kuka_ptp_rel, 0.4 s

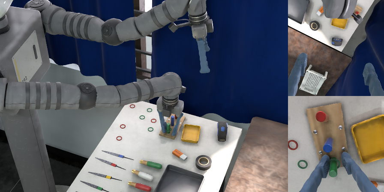R joints 75 -21 -83 22 -137 98 -69, 615 127 26, 0 0 -100, 99 -12 0, 25. L joints 93 -17 37 41 78 149 122, 730 176 382, 20 -3 -98, -19 98 -7, 124. Camera 951 -1208 1458, -23 70 -67, 96 29 -2

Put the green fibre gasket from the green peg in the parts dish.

R: PTP_REL {A1 -0.05, A2 -0.53, A3 0.17, A4 -1.32, A5 0.28, A6 -0.12, A7 -0.76}
R: GRIP(16.7)
L: PTP_REL {A1 0.04, A2 0.06, A3 -0.01, A4 -0.17, A5 0.19, A6 -0.16, A7 0.21}
